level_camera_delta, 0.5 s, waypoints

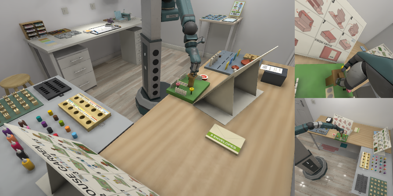R 250 438 781, 0 100 0, 9 0 -100, 14, tips 15 26 124, 15 67 125, 7 43 74. Base. Camera 1357, -1 62 79, 100 2 0

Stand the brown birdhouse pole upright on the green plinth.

R499522500500500500501t500499500i500501501m500500500 B500500500
